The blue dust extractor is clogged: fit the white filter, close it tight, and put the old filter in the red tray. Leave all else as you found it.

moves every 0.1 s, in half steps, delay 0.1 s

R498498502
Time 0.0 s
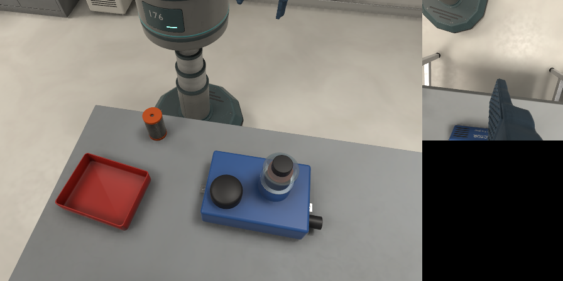C558 R535625424500600500594501466090e490492473

B504503500
B515511500
B526519500
B530522501
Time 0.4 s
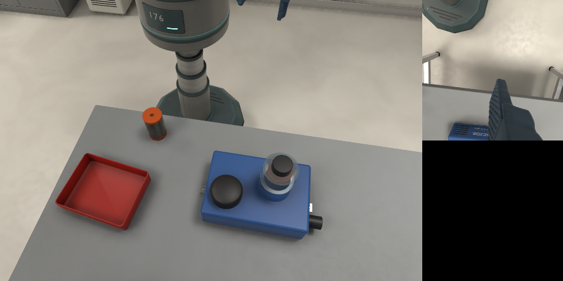C558 R536624418500600500594500466090e492492466

B525519501
B514510500
hold
hold
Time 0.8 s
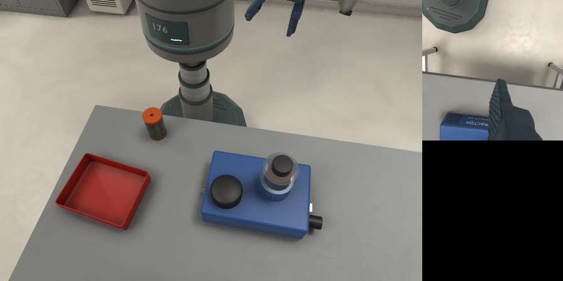C558 R539625409499600501594501466090e494491459

R499496504
hold
hold
hold
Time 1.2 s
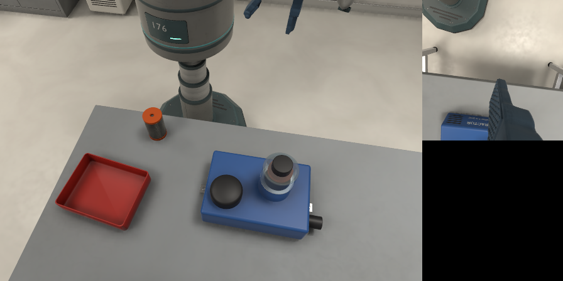C558 R539625409500600501594501466090e494492458

hold
hold
hold
R498498480500504500472
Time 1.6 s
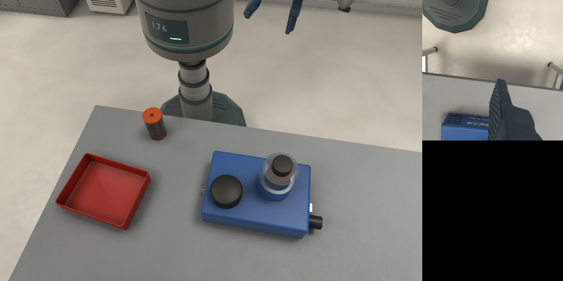C558 R539625409500600501594501466090e494492458

R497498456498510498500
R494500420500530498500
R489502396500552500500
R486504378500570500500
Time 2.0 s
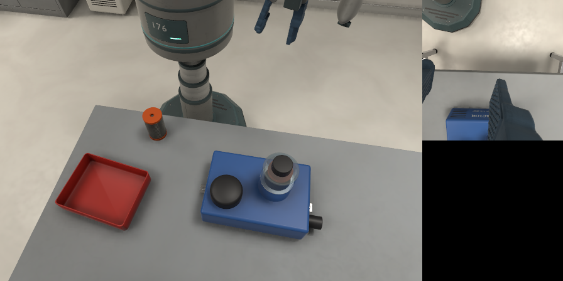C558 R538625394500600501585500447062e496496449

R483506375498580500500
R479510376498586500500
R477514376498586500500
R475516377498588500500
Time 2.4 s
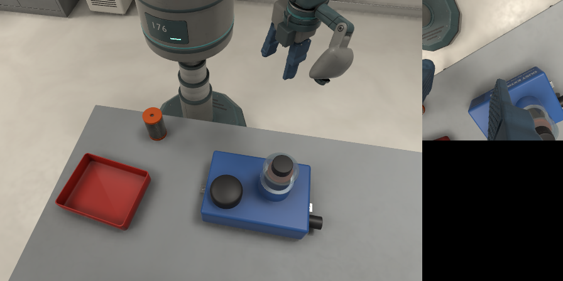C558 R534628367500600501540501408062e497505433

R473520377496590501500
R473524379496594501500
R474528381498594500500
R475530389498586500500
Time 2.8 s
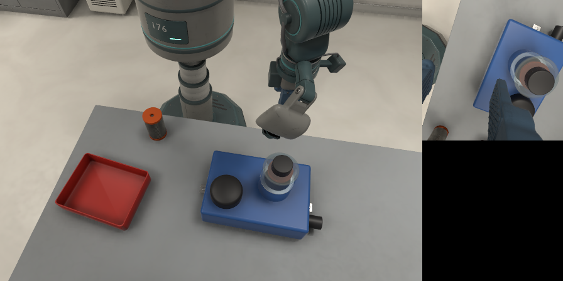C558 R529633341500600501474501403062e497520417

R479530398498572500500
R486524421496546501500
R493516446496522501500
R497506476
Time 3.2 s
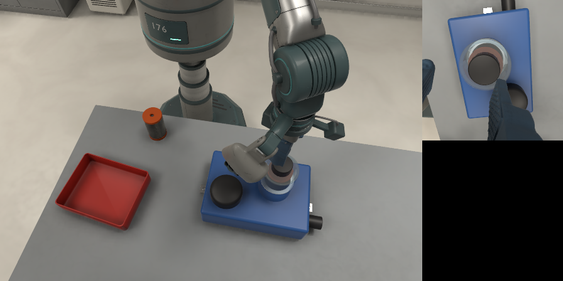C558 R527639324500600501441501419062e496535406

R499500494
hold
hold
hold
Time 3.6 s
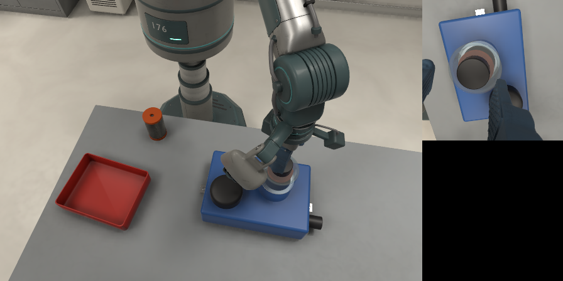C558 R527640323500600500441500419062e496536405

hold
R499494504
hold
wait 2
R500522500
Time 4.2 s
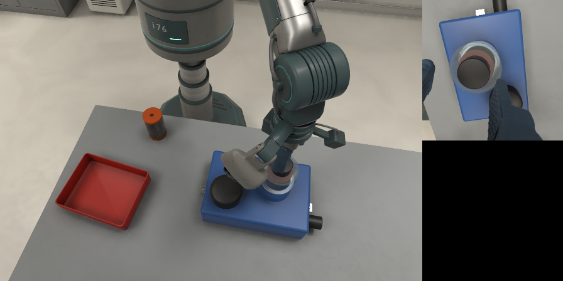C558 R527639323500600500441500419062e496536405

R500546500500500500495
R501558504
R504548507500500500491
R504528509
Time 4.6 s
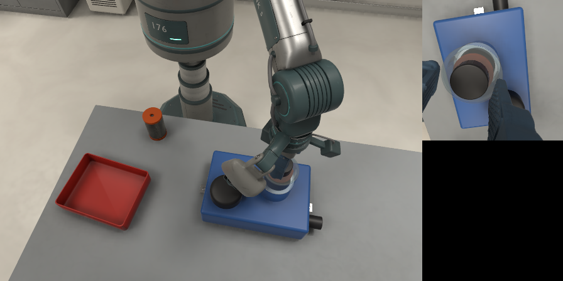C558 R527647322500600500441500419057e497540403

R504508507
R501496506
hold
hold
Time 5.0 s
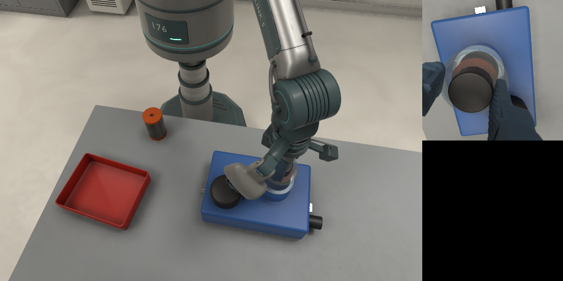C558 R528651323500600500441500419052e498542403

R498496502500500500460
R498496502500500500460
R498496502500500500460
R498496502500500500490
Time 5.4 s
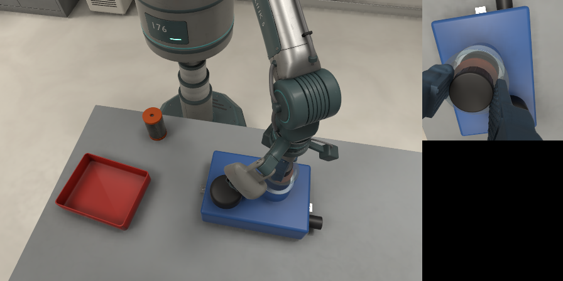C558 R528651323500600500441500419043e498542403

R498496502500494500490
R505496503500464500490
R511496504500430500500
R515496505500400500500
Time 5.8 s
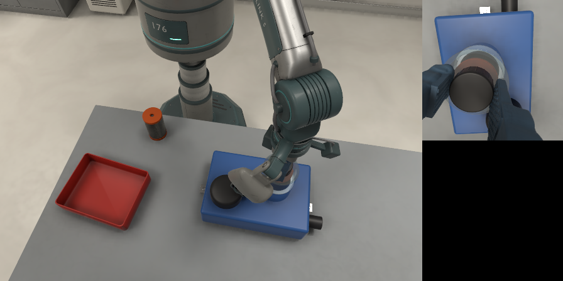C558 R529651323500600500462500408043e499542403

R518496507500382500500
R519496513500376500500
R515496515500376500500
R512496520500376500500
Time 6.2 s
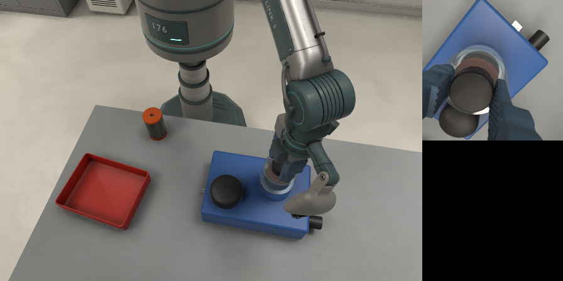C558 R533651323500600500546500411043e501543403

R509496523500376500500
R505496524500376500500
R499496525500376500500
R495496526500376500500
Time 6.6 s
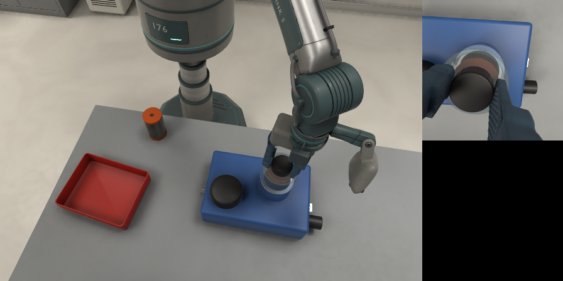C558 R536651327500600500598500481043e502541405

R491496524500378500500
R486496521500378500500
R481496518500378502500
R478496515500376502500
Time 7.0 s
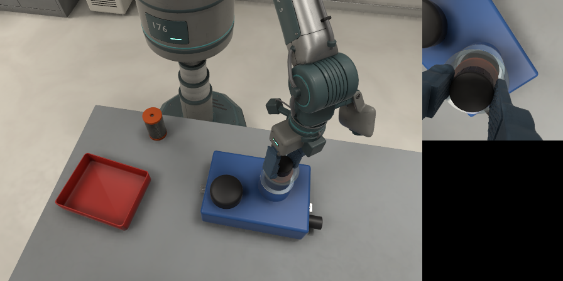C558 R535651331501600500577500564043e501537407

R476496511500376502500
R475496505498378502500
R476496501498378502500
R476496495498378502500
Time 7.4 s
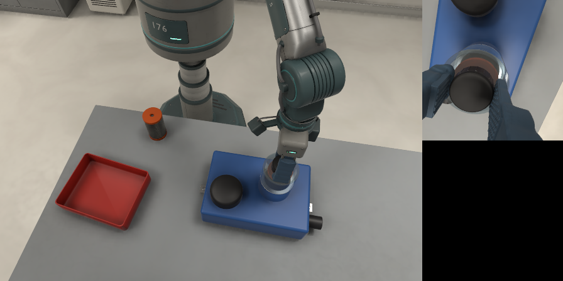C558 R531651333501600501498499600043e499535407

R478496490498378502500
R481496487496376503500
R485496485496378503500
R491496484496392501500
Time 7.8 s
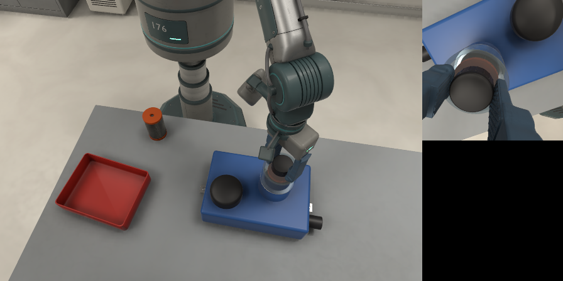C558 R527651331501600501421499561043e497535406

R495496487496410501510
R498496492496446501500
hold
hold
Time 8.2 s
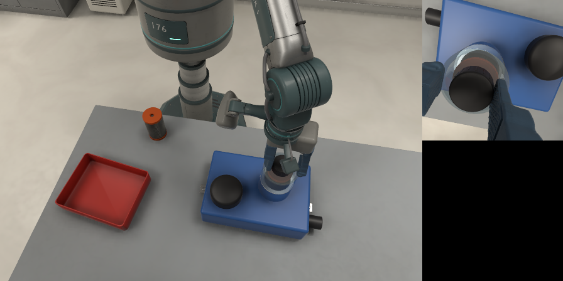C558 R526651329500600501403499523053e497536405

hold
hold
R500496510498534498500
R498496519498572498500
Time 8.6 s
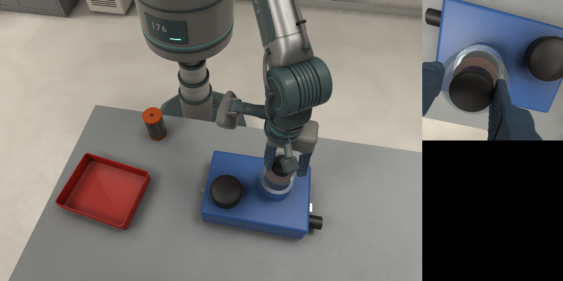C558 R526651330500600500405500531053e497535406

R505496524500602500500
R513496522502616500500
R520498518500622498500
R523498514500622498500
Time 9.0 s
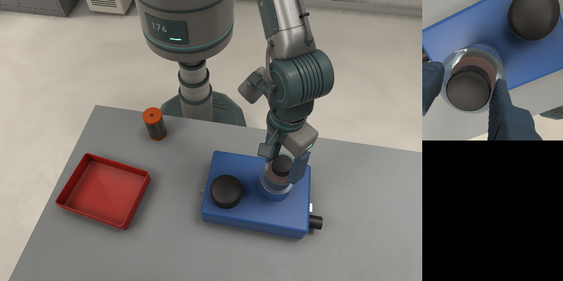C558 R528651333500600500447500585053e498533407

R524496507500622498500
R525496501502624500500
R524496495502624500500
R523498491500622498500
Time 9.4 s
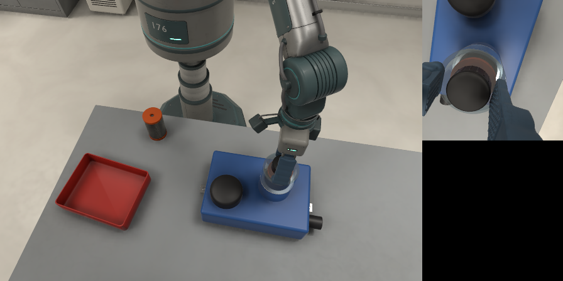C558 R534651333499600500543500590053e501535408

R518498486500622498500
R514496481500622498500
R508496478500622500500
R503496477498622500500
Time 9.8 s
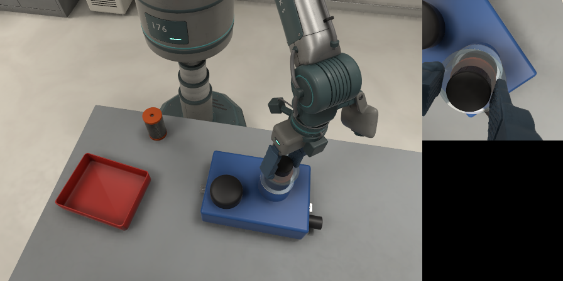C558 R537651329500600501597500523053e503540406

R498496478498622500500
R491498477498622498500
R484498481500622498500
R480498484500622498500
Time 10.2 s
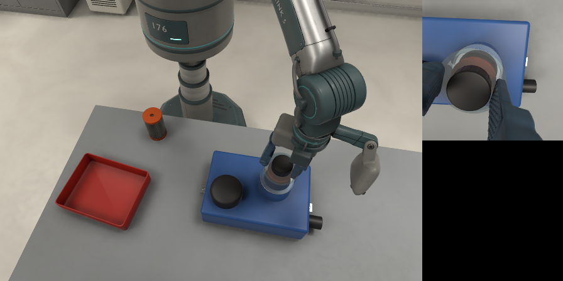C558 R536651324500600501579500439053e502544403

R479496488498622500500
R476496493498622500500
R473496499500622500500
R472496504500620500500
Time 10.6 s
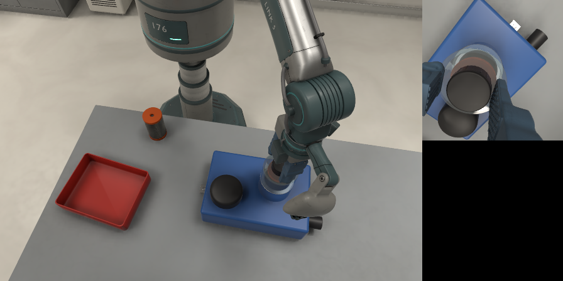C558 R531651322500600500502500400053e499544402

R478496511500608500500
R485496515500590500460
R493496514500554500460
R497496507500520500460
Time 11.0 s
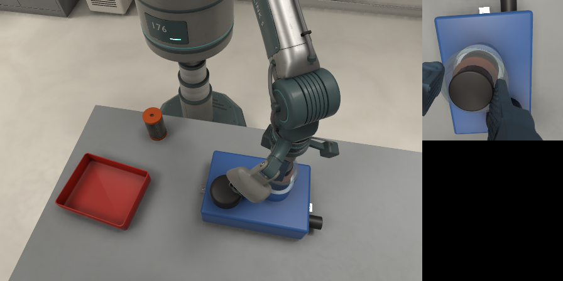C558 R528651324500600500442500419043e498541403

R498496502500502500460
R500496502500492500490
R504496499500464500490
R510496498500430502490
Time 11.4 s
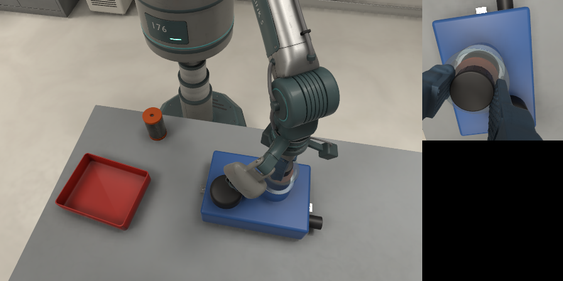C558 R528651324500600500444500417042e498541403

R516496499500400502500
R520496500498386500500
R522496506498380498500
R520496510500378498500
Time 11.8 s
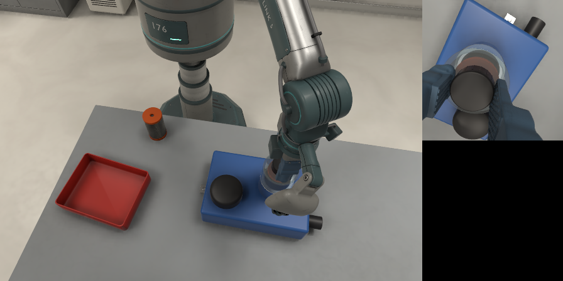C558 R532651323499600500525501403042e500544403

R518496517500376498500
R514496520500378498500
R511496524500378498500
R507496525500378500500
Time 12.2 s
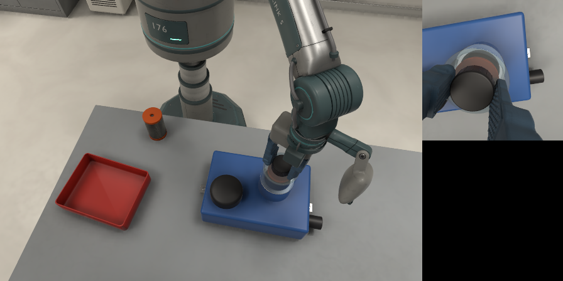C558 R536651326500600500591500460042e502542404

R501496526500378500500
R495496527500378500500
R491496526502378500500
R485496526502378502500
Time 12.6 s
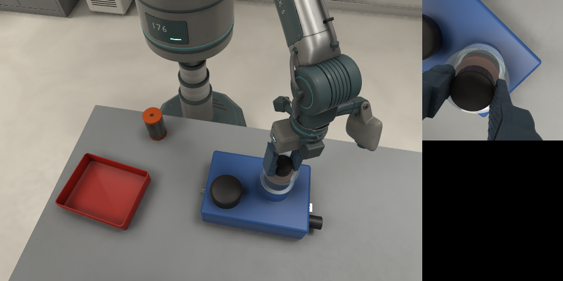C558 R536651330500600499589500546042e502538407

R482496520500380502500
R477496517500380502500
R474496511500378502500
R473496508500378502500
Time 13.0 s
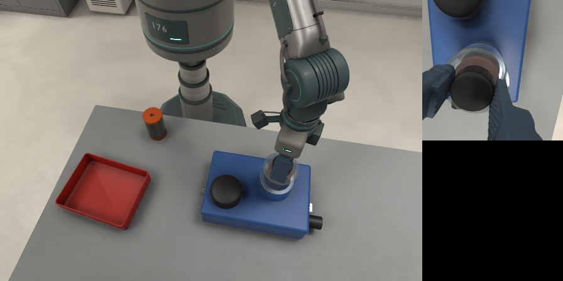C558 R532651333501600500519500598042e500534408

R474496501499378504500
R475496497499378504500
R476496491498378502500
R479496488498382502500
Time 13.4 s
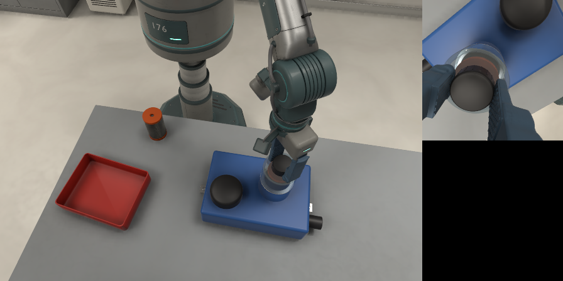C558 R528651333501600501445500583042e498534407

R485496487496394503500
R489496488496412503511
R493496493498446500500
hold
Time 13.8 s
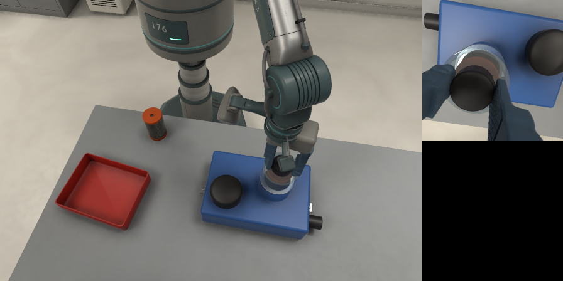C558 R526651329501600501403500524042e497536406

R496496501
hold
hold
hold
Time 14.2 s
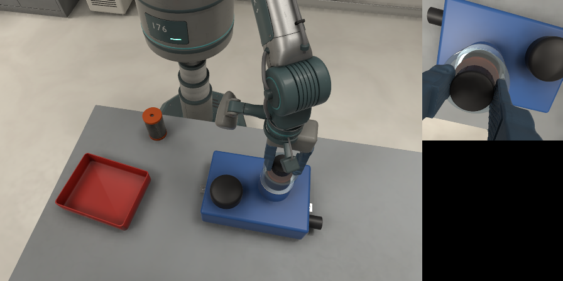C558 R526651329500600501403500522048e497536406

hold
hold
hold
R500498510498536500500
R500498518500574500500
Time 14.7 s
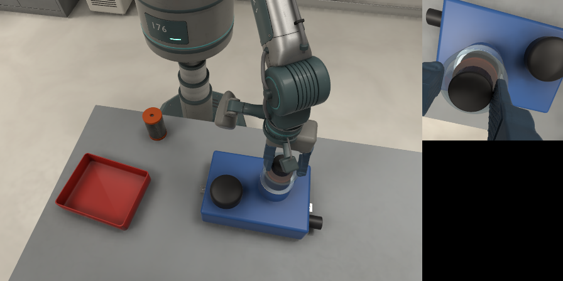C558 R525651329500600500403500525054e497535406

R505496524500600500500
R513496524500614500500
R522496518500622500500
R525496513500622498500
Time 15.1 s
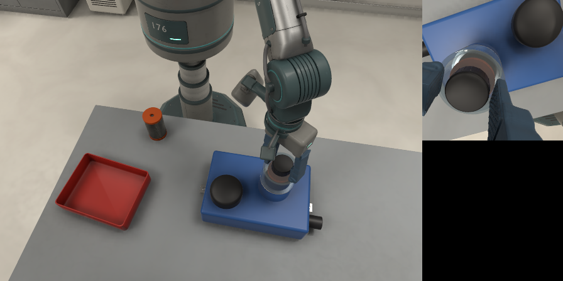C558 R527651333500600500447500585054e498533408

R524498507502622498500
R523498502502624498500
R524496495500624500500
R523496491500622500500
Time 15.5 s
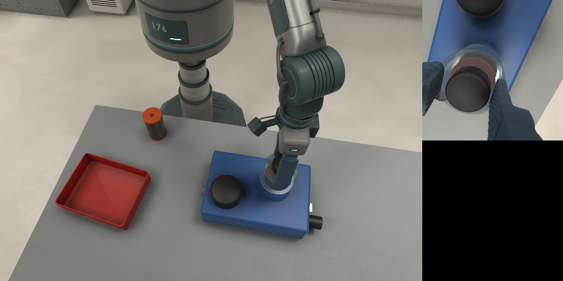C558 R532651334500600500522500598054e500534408

R520498486500622498500
R514498481500622498500
R508496480500622498500
R503496477498622498500
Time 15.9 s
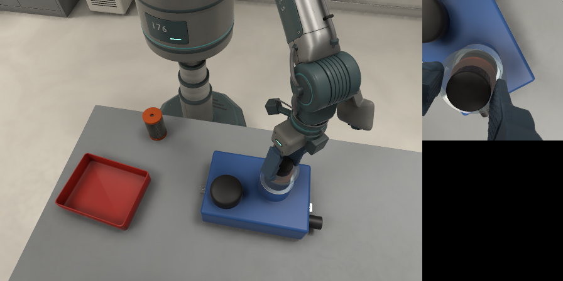C558 R537651330500600501594500534054e503539406

R495496476498622500500
R491498477500622500500
R486496480500622498500
R482498483498622498500
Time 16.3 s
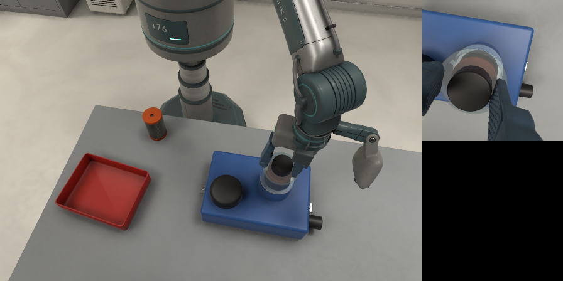C558 R536651325500600501585501448054e502544403

R477496488498622500500
R476496493500622500500
R473496497500624500500
R472496504500620500500
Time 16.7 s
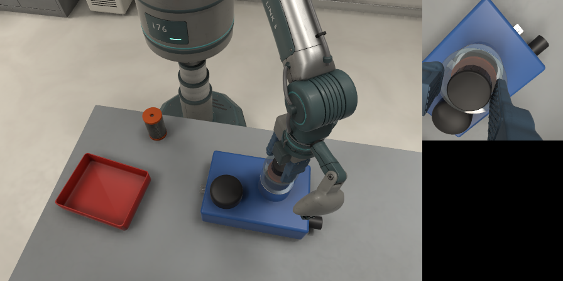C558 R532651322500600500513500401054e499544402

R478496513500608500500
R485496515500590500460
R492498512500554500460
R497496505500518500460
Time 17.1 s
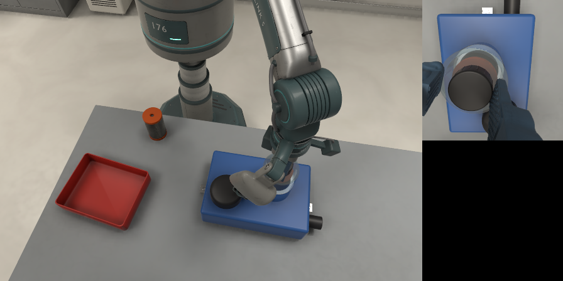C558 R528651323501600500448500415054e498541403

R498496502
hold
hold
hold
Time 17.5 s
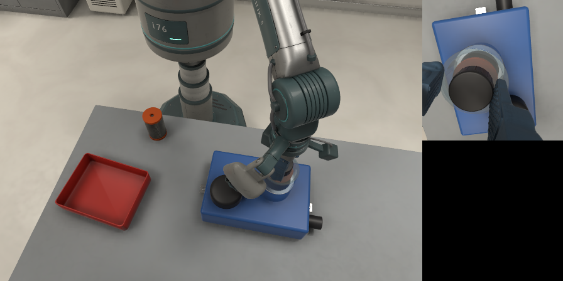C558 R528651323500600500441501419046e498541403

R498496502498500500490
R498496502498494500490
R504496499498466500490
R510496498498430500500
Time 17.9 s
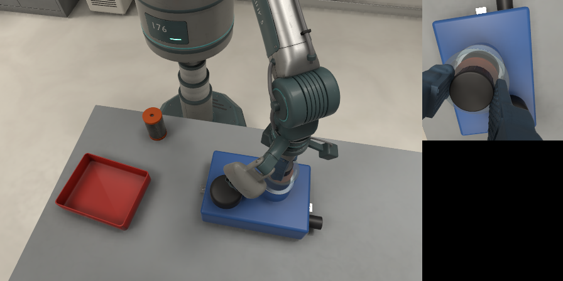C558 R528651323500600500445500417043e498541403

R516496499498402500500
R519496502498386500500
R520496506498378500500
R520496510498376500500
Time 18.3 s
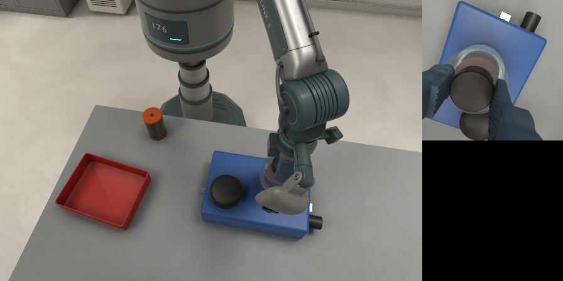C558 R532651323500600501514501401043e500544403

R518496517498378500500
R514496520500378498500
R511496522500378498500
R505496525500378500500
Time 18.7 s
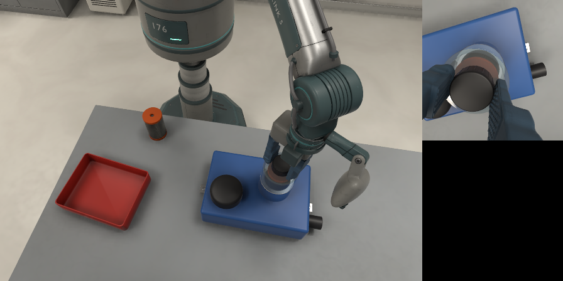C558 R536650325499600500586500449043e502542404

R499496527500378500500
R495496527502378500500
R489496527502378500500
R484496524502378502500
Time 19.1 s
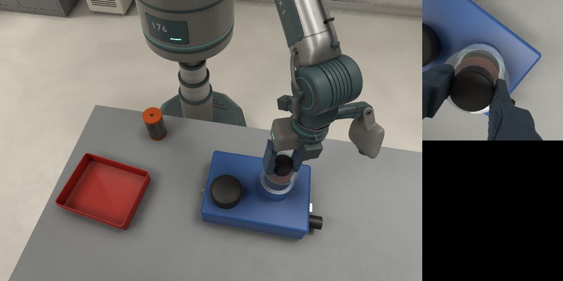C558 R536650330500600499593500536043e502537407

R482496520500378502500
R477496517500378502500
R476496511500378502500
R473496508498378502500
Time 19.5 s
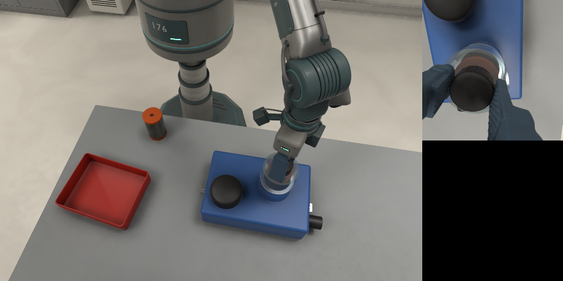C558 R533650333501600500541500591043e500535408

R474496501498378502500
R475496497498378502500
R478496490496378503500
R479496488496382503500
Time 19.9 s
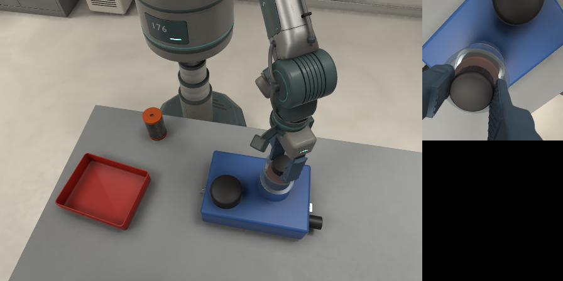C558 R528650333501600501445500583043e497534407

R485496487496394503500
R489496488496410501510
R493496493496446501500
R496496499
